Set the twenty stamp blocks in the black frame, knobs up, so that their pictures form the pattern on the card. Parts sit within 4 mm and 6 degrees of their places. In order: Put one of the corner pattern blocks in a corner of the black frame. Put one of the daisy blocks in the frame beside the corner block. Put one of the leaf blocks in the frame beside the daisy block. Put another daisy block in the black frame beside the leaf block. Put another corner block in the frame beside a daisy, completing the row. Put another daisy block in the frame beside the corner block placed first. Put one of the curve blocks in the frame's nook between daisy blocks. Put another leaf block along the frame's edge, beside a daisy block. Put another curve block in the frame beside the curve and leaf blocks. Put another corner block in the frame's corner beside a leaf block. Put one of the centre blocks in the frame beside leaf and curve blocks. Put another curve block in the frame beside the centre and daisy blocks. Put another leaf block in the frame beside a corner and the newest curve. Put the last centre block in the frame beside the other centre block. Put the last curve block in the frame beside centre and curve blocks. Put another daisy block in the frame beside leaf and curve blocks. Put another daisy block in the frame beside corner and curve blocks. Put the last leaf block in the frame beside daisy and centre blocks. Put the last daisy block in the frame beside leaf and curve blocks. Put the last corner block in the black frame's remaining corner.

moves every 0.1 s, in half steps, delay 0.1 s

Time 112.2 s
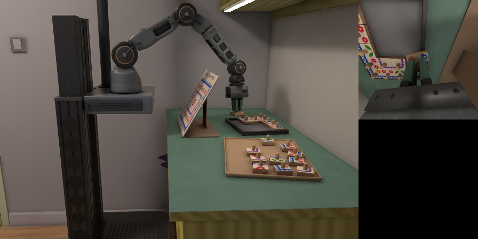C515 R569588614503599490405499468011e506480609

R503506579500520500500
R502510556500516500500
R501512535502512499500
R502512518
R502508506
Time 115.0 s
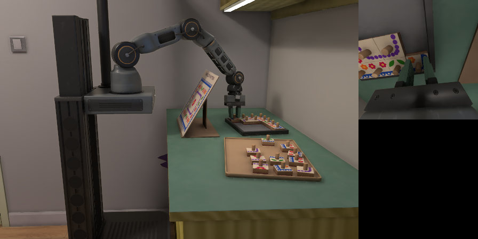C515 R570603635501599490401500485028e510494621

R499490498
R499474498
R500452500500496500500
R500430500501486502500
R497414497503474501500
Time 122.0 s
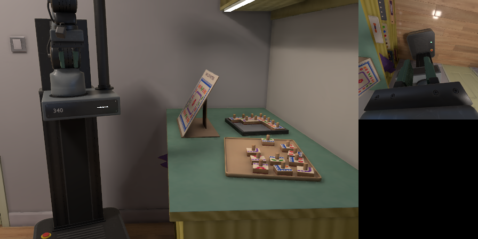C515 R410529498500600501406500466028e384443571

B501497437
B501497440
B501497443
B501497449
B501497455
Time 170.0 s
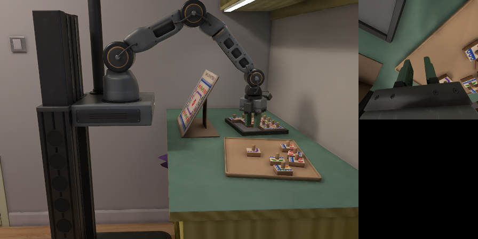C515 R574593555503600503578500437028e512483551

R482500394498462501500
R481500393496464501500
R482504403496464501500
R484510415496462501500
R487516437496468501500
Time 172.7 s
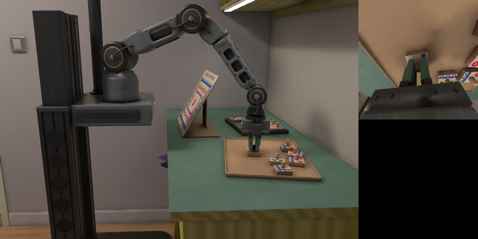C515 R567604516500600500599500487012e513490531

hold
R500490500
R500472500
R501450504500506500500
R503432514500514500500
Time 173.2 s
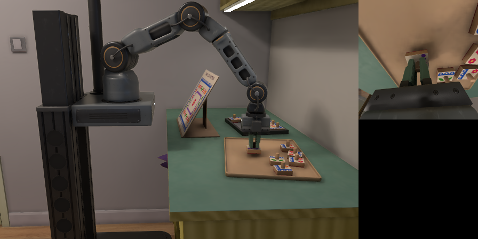C515 R567600517500600500599500486011e513488531

R507440540500526500500
R517464577500536500500
R524488602500542500500
R526498609500544500500
R524500608502544499500
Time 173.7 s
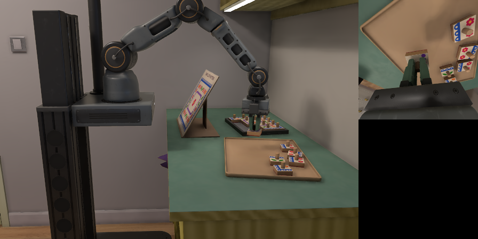C515 R571589534500600499590500457011e510480540

R525500607502544499500
R525500606500542500500
R523500606500542500500
R524498608502544499500
R524500608502544499500
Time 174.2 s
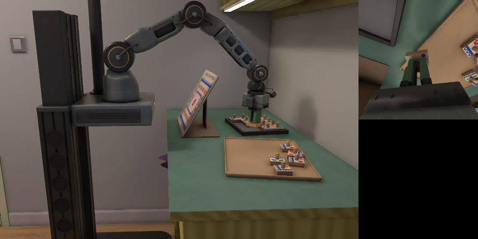C515 R578589564500600499566500425011e513484555

R525500606502544499500
R525500606500544500500
R523502600500542500500
R519506589502538499500
R515508569502532499500
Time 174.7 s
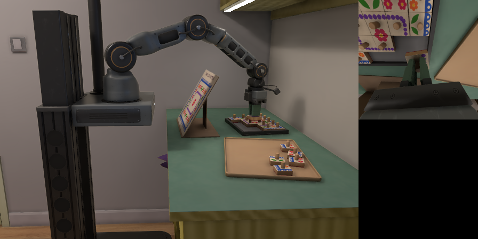C515 R585589592499600499531500405011e515495570

R511512547500524500500
R506512525500514500500
R503508509
R501504502
R500502500
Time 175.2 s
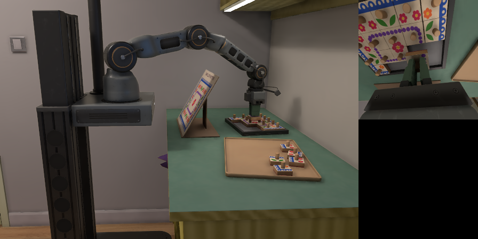C515 R587592601499600500516500401011e516504575

hold
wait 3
R500514500
R500528500
R500536500499502498500
R500534500
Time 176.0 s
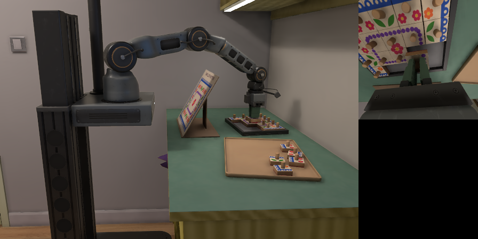C515 R587595601499600500516500401011e516506576

R498530501500500500500
R500524500
R503514501
R503506503
R501504504
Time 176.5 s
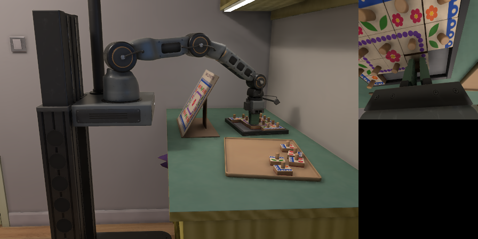C515 R587603602500600500516500401011e517512576

R501506502
hold
hold
R500502500500500500517
hold
hold
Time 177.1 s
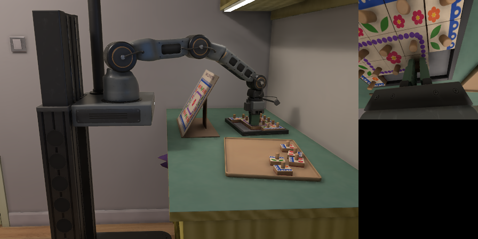C515 R587603602500600500516500401011e517513576

hold
hold
hold
R500496500
R499482498
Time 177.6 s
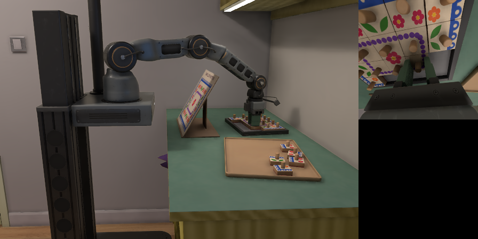C515 R587604602500600500516500401028e517513576

R501466496
R503456478501500497500
R509454457500500494500
R512470429500502494500
R516490408501502491500
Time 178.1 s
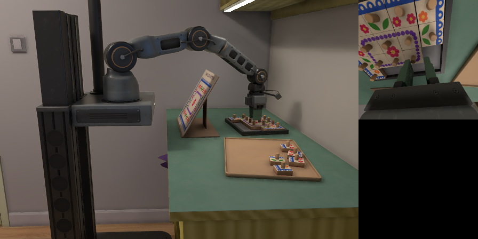C515 R588595597502600500516500401028e516504574

R519500399501502491500
R519498399501500491500
R518498401501500491500
R518500401501502491500
R517500399501502491500
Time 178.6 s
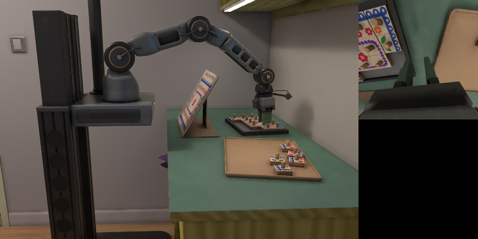C515 R592593571510599501515500401028e517496560

R517500399501502491500
R517500399501502491500
R518500401499502492500
R518500401499500492500
R518500401501500491500
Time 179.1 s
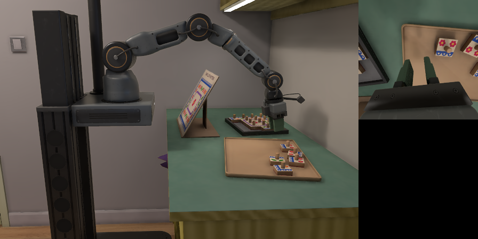C515 R597593543518598502513500401028e518496546

R518500401501502491500
R518500403501502491500
R515502413501502491500
R513504426501502491500
R510508448499500492500
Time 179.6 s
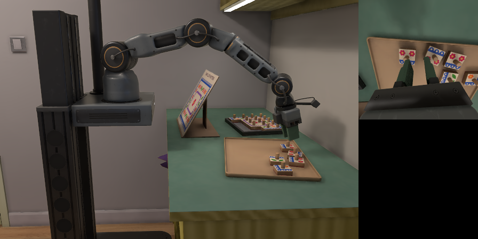C515 R602594517526596504512501401028e518501532

R506512466500500494500
R503510484
R502506493
hold
hold
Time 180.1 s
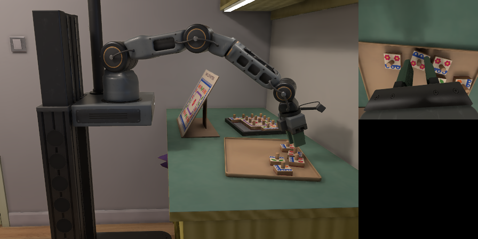C515 R603596508531595504511500401028e518506527

R500500500
hold
R500502500
R500510500
R500518500
R500522500
R498524501
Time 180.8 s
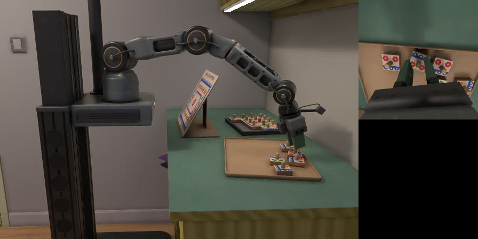C515 R604598508531595504511500401028e518507527

R498518501
R500512500
hold
hold
hold
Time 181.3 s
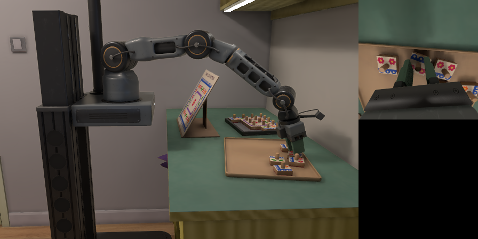C515 R603602508530595504511500401028e519511527

R500500500500500500472
hold
hold
hold
hold
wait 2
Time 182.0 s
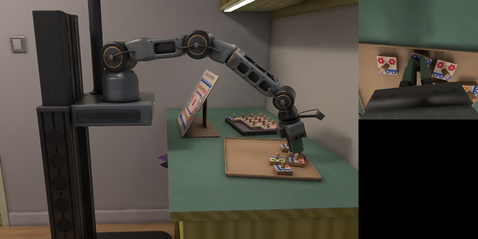C515 R603602508531595504511500401012e519511527

hold
R500490500
R500472500
R499450504500506500500
R497434511500514500500
R492440534500522500500
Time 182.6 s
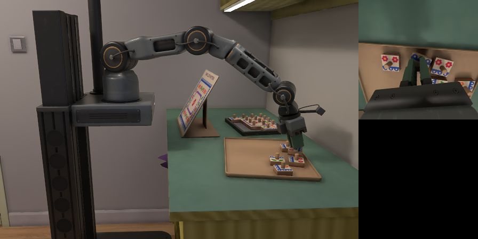C515 R603597509531595503510500400012e518506528

R487464570500528500500
R486484596498532501500
R484496604499532503500
R484500602500532500500
R481500601502532499500
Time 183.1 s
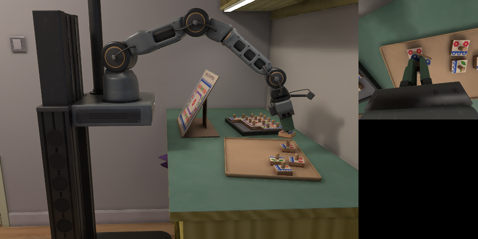C515 R600588528530595494484499401012e516491540

R482500603502534499500
R483500601500534500500
R482500603501532502500
R482500605500532500500
R481500601500532500500
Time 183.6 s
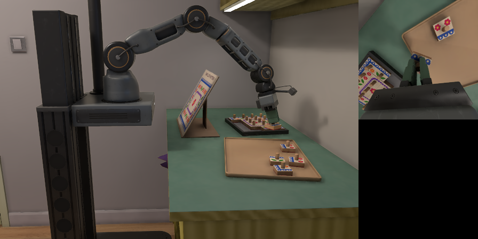C515 R595588556527595486455499411012e515488556

R482500603502534499500
R483502594502534499500
R484504585500532500500
R488510565500528500500
R493512542502520499500
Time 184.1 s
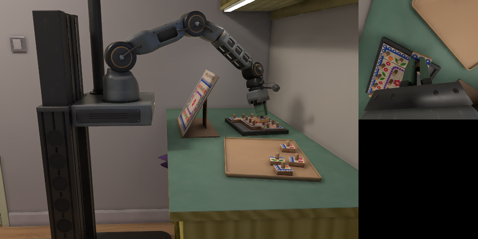C515 R590588582522595478430499429012e513492572

R496512525502512499500
R497510511500506500500
hold
hold
R500498500
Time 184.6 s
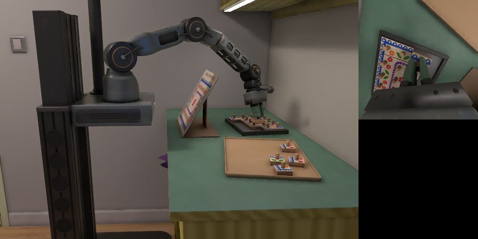C515 R589591589519595476422499437012e513496576

hold
hold
hold
R502514499
R502528499
R500536500
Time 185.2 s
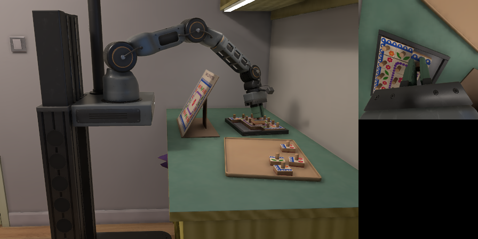C515 R589593589519595476423500437012e514497576

R500536500
R500530500
R500522500
R502514499
R504508501
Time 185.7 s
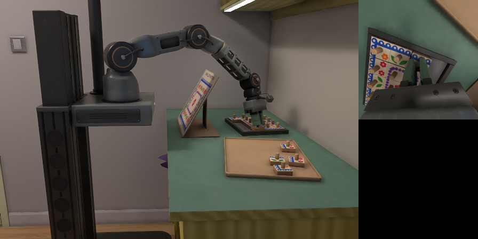C515 R589601589519595476423499437012e515503576

hold
R500504500
R500504500
hold
hold
R500502500501500502516
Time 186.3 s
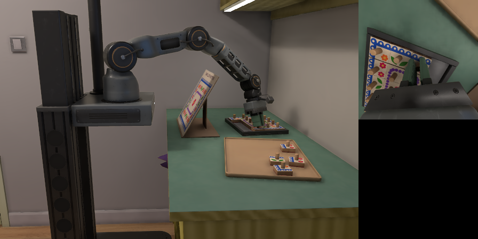C515 R590602589519595476423500437012e516505577

hold
R499502498500500500500
hold
hold
hold
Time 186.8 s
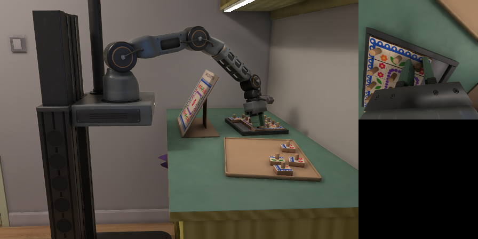C515 R590602589519595476423500437027e516505576

R500490500
R500472500
R503458489501494502500
R508452468503486503500
R513464439506478504500
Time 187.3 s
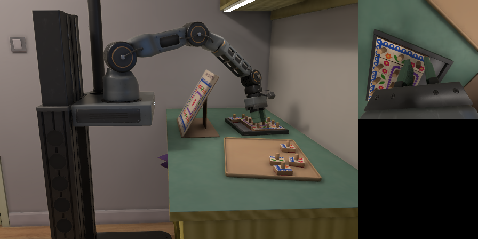C515 R590596587519595477425499434028e515501576

R520482413506472504500
R521496398504470507500
R522500396504468507500
R521500400504468507500
R521500398504468507500
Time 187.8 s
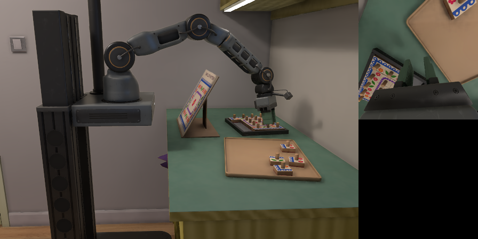C515 R596592563519597487445500416028e517495561

R523502398505468509500
R522502396503466509500
R520504403503466508500
R514508417503468508500
R511514437501472508500
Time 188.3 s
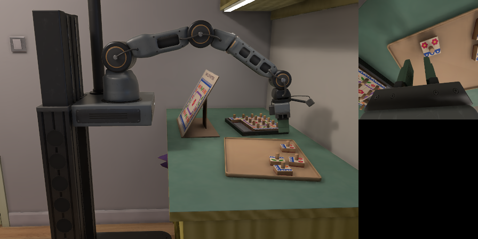C515 R601593535513599496473500404028e520502544

R508520461500480506500
R506520479501488502500
R502514493500494500500
R499506498
hold
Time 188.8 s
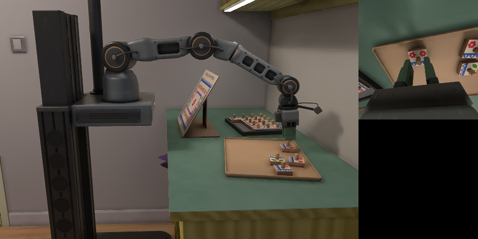C515 R603597528510599499487500401028e521512539

hold
R500510500
R500520500
R500524500
R499522498
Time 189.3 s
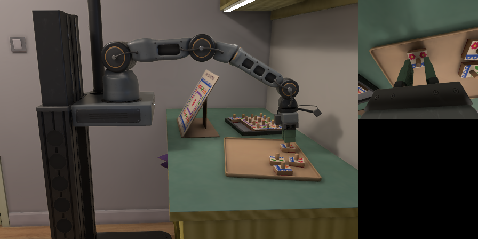C515 R603600528510599499487500401028e521513539

R500518500
R502512499
hold
R500502500
hold
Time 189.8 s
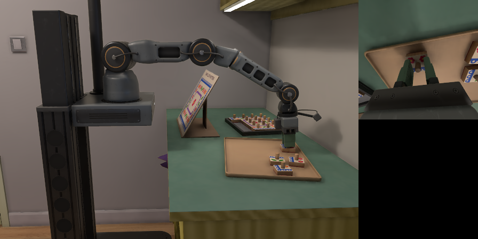C515 R603604528510599499486500401028e522517539

hold
R500500500500500500473
hold
hold
hold
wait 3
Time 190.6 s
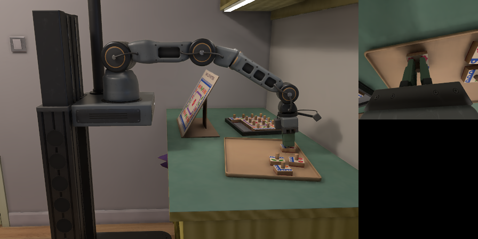C515 R603604528510599499486500401012e522517539

hold
R500490500
R500472500
R497448505500498500500
R494430513500496500500
R486438539500494500500
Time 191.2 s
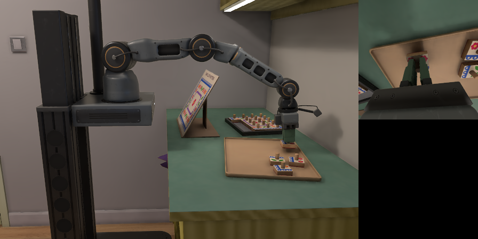C515 R603598528510599499487500401011e521512539

R477464575501492502500
R470486599499492503500
R466496606500492500500
R465500604500492500500
R465500604500492500500
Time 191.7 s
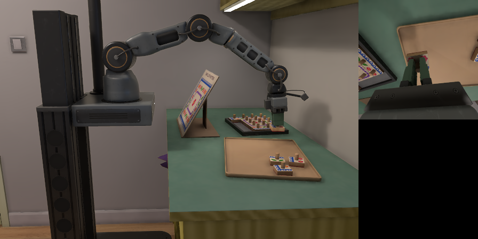C515 R596588548510599499494500400011e518495549

R467500604500492500500
R467500604501492502500
R466500606503492501500
R466500606502492499500
R465498604500490500500
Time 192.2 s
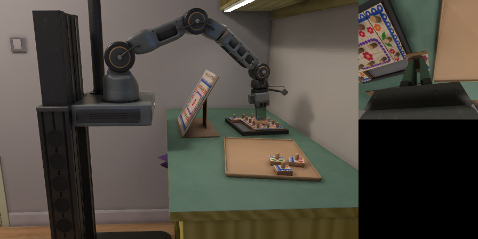C515 R587589577510599500501500400011e514489563

R466500606500490500500
R466500606500492500500
R466500606500492500500
R468502599501492502500
R472506585501492502500
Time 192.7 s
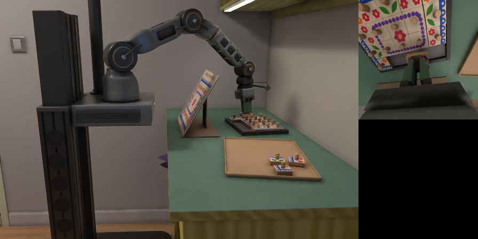C515 R577588606511599500510499400011e509489578

R479508568502492499500
R484512547502494499500
R492512526
R497510509500498500500
hold
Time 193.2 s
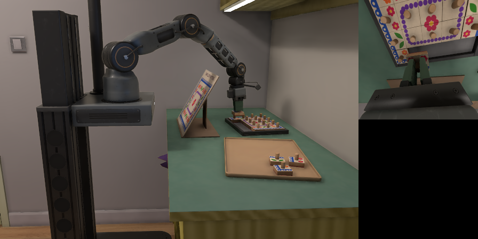C515 R572591623510599501515500401011e507493586

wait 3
R500500500
hold
hold
R502514499
R502528499
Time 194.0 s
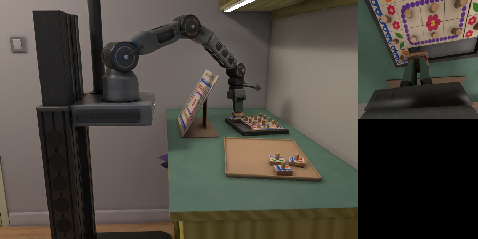C515 R572592623510599501516500401011e507493587

R502534499
R500534500
R500530500
R500524500
R499514503
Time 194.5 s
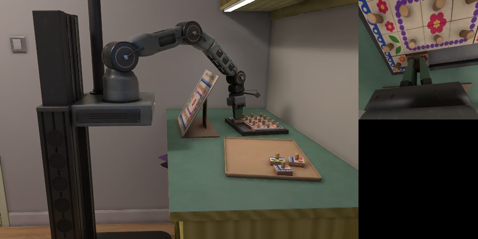C515 R572601623510599501516500401011e509499588

R497508505
R499504504
R500504500
hold
R500502500
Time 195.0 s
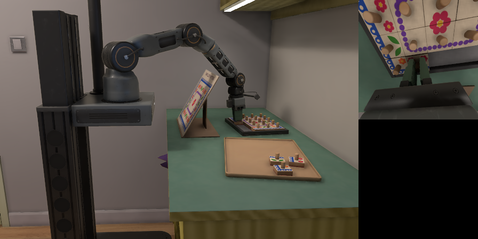C515 R572603623510599501516500401011e509501588

hold
hold
R500502500500500500517
hold
hold
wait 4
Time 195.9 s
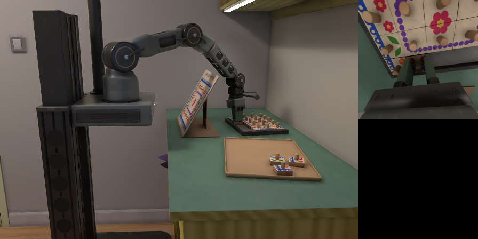C515 R572603623510599501516500401028e509502588

hold
R500488500
R500470500
R501458485500506500500
R503456459501516502500
R506464430501530502500
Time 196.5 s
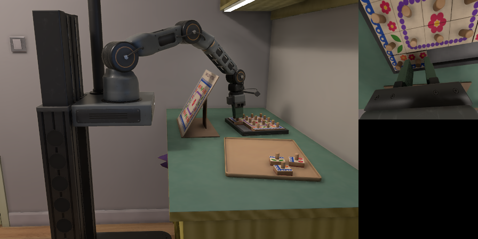C515 R572598622510599501514500401028e508497587

R508482404499540503500
R510496391499544503500
R509500389501546502500
R509500387501548502500
R507500390501546504500
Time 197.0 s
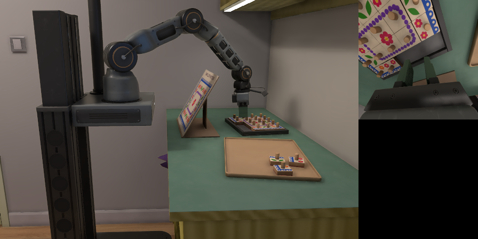C515 R574593597508600498478500403028e510488575

R509500389501546504500
R509500389501546502500
R509500389501546502500
R509500389501546502500
R509500389501546502500
